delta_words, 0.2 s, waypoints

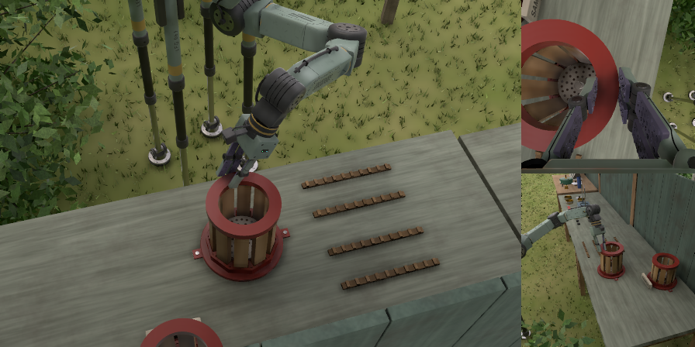R -16 1058 735, -40 89 -21, -48 0 88, 26. Base. Camera 2058, 4 82 57, 100 -5 0

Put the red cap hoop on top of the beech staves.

R down 4 tipaway 0 close 25 B500500500
